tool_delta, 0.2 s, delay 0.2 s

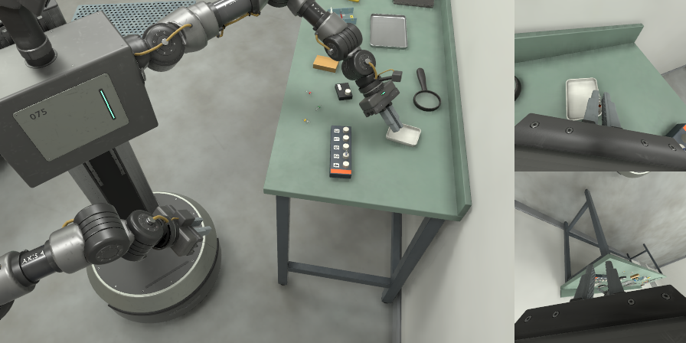R -172 861 460, 42 76 49, -69 -8 72, 20. L 357 933 809, 54 64 -54, -70 0 -71, 8. Camera 1811, -4 81 58, 100 5 0

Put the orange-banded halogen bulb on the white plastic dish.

R500500500 L501470519509500492492
